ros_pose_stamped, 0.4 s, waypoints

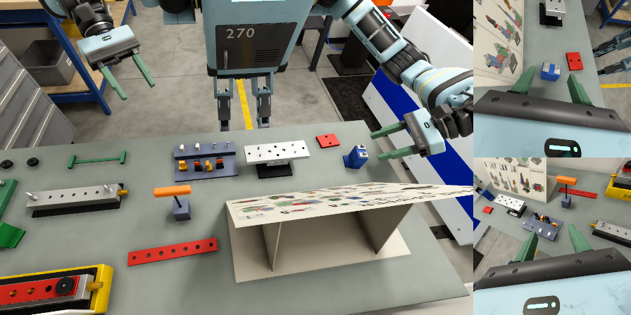R 409 -333 225, 63 44 -65, 57 -82 0, 60. L 537 274 88, -15 -74 -66, -98 21 -1, 64. Base. Camera 858 -165 566, -56 9 -82, 12 99 2
right_pose: {position: {x: 0.4089, y: -0.3330, z: 0.2253}, orientation: {x: -0.866, y: -0.270, z: -0.401, w: 0.127}}
right_gripper: {position: 0.0597}
left_pose: {position: {x: 0.5372, y: 0.2740, z: 0.0883}, orientation: {x: 0.572, y: -0.708, z: 0.264, w: 0.319}}
left_gripper: {position: 0.0644}
base: {forward: 0.0000, left: 0.0000, turn_left: 0.000}

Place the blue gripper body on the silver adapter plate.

right_pose: {position: {x: 0.4090, y: -0.3331, z: 0.2252}, orientation: {x: -0.866, y: -0.270, z: -0.401, w: 0.127}}
left_pose: {position: {x: 0.5300, y: 0.2410, z: 0.0393}, orientation: {x: 0.575, y: -0.707, z: 0.265, w: 0.315}}
base: {forward: -0.0002, left: -0.0002, turn_left: 0.000}
